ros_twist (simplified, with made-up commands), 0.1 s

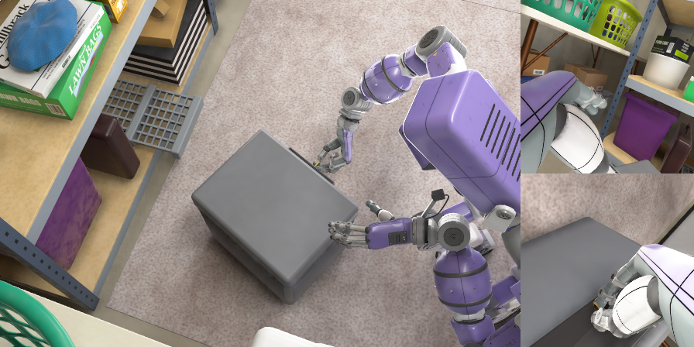R 336 -448 278, 92 -2 -39, -21 81 -54, 0, tips 20 40 124, 25 57 126, 7 51 125, -10 43 56. L 399 -170 586, 35 -80 -48, -93 -22 -30, 96, tips 15 12 123, 21 -106 124, 4 -106 125, -13 -107 122. Camera 722 249 1902, -12 -42 -90, -91 41 -7

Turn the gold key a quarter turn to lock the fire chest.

right_twist: {linear: {x: 0.000, y: 0.000, z: 0.000}, angular: {x: 0.00, y: 0.00, z: 0.00}}
right_gripper: {position: 0.000}
right_thumb: {thumb_x: 0.000, thumb_y: 0.000, thumb_z: 0.000}
right_index: {index_x: 0.006, index_y: 0.021, index_z: 0.002}
right_middle: {middle_x: 0.000, middle_y: 0.000, middle_z: 0.000}
right_ring: {ring_x: 0.000, ring_y: 0.000, ring_z: 0.000}
left_twist: {linear: {x: 0.000, y: 0.000, z: 0.000}, angular: {x: 0.00, y: 0.00, z: 0.00}}
left_gripper: {position: 0.096}
left_thumb: {thumb_x: 0.000, thumb_y: 0.000, thumb_z: 0.000}
left_index: {index_x: 0.000, index_y: 0.000, index_z: 0.000}
left_middle: {middle_x: 0.000, middle_y: 0.000, middle_z: 0.000}
left_ring: {ring_x: 0.000, ring_y: 0.000, ring_z: 0.000}
